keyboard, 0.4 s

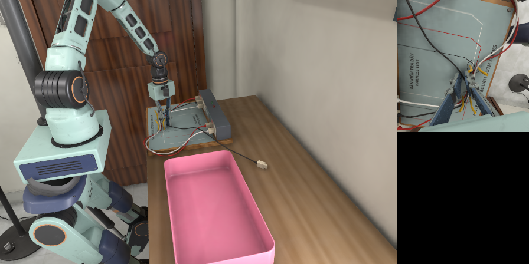R -182 583 1114, 0 100 0, -81 0 -59, 13. Base. Camera 621, -4 50 86, 100 7 0

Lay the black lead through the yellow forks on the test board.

> r1 x13
